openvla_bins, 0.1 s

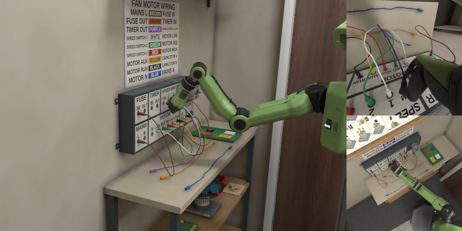R -11 -50 1637, -53 18 83, -26 90 -36, 1, tips 18 35 106, 19 57 109, 7 45 64, -10 42 57. Base. Camera 647, 2 -97 -25

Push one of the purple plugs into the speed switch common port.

125 128 129 128 128 128 0 128 128 128 128 128 128 128 128 128 128 128 128 128 128 128
